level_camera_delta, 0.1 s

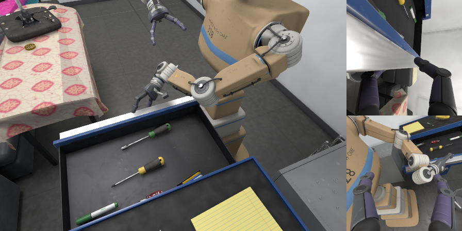R -22 446 837, 41 44 -80, -91 29 -31, 126, tips 0 -74 146, 0 74 147. L -157 657 563, -51 36 -78, -28 -93 -24, 41, tips 0 29 146, 0 -28 146. Camera 727, 0 77 64, 100 0 0

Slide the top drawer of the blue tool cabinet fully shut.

R500500500500500500500 L500500500500500500493t500495501i500504501
